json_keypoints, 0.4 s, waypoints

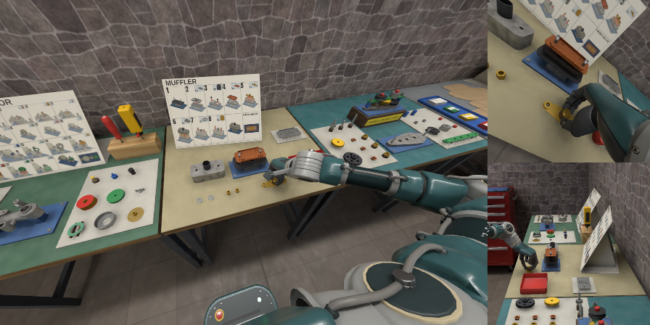R 448 -248 23, -1 2 -100, 100 -1 -1, 14, tips 15 32 124, 24 62 125, 6 60 125, -10 43 56, -22 42 51. Base. Head -16 49. Camera 127 -26 548, 63 -18 -75, -28 -96 0
{"arm": {"points": [448.5, -249.7, 142.8, 430.5, -247.6, 22.9, 464.7, -248.0, 22.6], "thumb": [15.2, 32.1, 124.4], "index": [23.7, 62.4, 125.0], "middle": [6.2, 60.3, 124.8], "ring": [-9.9, 43.1, 55.6], "little": [-21.9, 42.0, 50.9]}, "base": [0.0, 0.0, 0.000], "head": [-0.280, 0.849]}

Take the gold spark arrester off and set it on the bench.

{"arm": {"points": [447.7, -248.5, 155.2, 428.2, -247.8, 35.2, 467.8, -248.2, 35.3], "thumb": [15.0, 28.9, 124.7], "index": [23.7, 65.8, 125.3], "middle": [6.3, 63.5, 125.1], "ring": [-10.2, 42.6, 55.7], "little": [-20.8, 40.2, 51.8]}, "base": [-0.1, 0.1, -0.001], "head": [-0.279, 0.848]}
